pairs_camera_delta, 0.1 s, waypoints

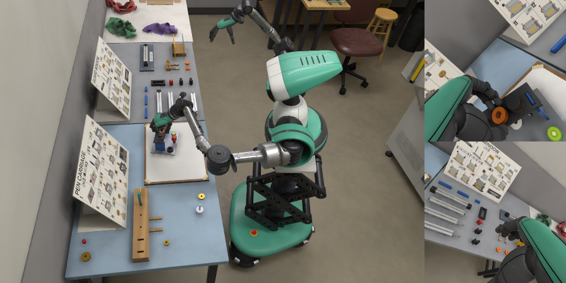R 54 -534 1807, -6 68 73, -99 -12 4, 96, tips 15 -12 123, 21 106 124, 4 106 125, -13 107 122, -28 104 102. L -245 -54 1658, -10 67 74, 99 12 2, 31, tips 15 -24 124, 24 -70 125, 6 -70 125, -10 -42 57, -22 -41 52. Base. Camera 1286, 6 -68 -73

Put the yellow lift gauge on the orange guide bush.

R: position x=-1 y=+0 z=+0 rotation rx=+0.4 ry=+0.0 rz=+0.2 | L: position x=+0 y=+0 z=+0 rotation rx=-0.4 ry=+0.4 rz=+0.2 grip=+4 thumb thumb_x=+0 thumb_y=+2 thumb_z=+0 index index_x=+0 index_y=-2 index_z=+0 middle middle_x=+0 middle_y=-2 middle_z=+0 ring ring_x=+0 ring_y=+2 ring_z=+6 little little_x=+1 little_y=+1 little_z=+4 | base forward=+0 left=+0 turn_left=+0.0
